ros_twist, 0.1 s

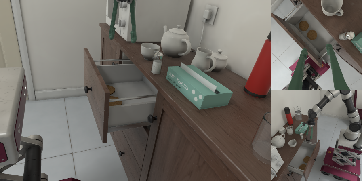R 480 243 930, 10 18 -98, 86 -52 0, 64. Camera 242 -422 1117, 37 78 -50, 92 -37 12

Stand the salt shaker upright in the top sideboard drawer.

twist: {linear: {x: 0.162, y: -0.094, z: 0.051}, angular: {x: -0.01, y: 0.01, z: 0.72}}
gripper: {position: 0.064}
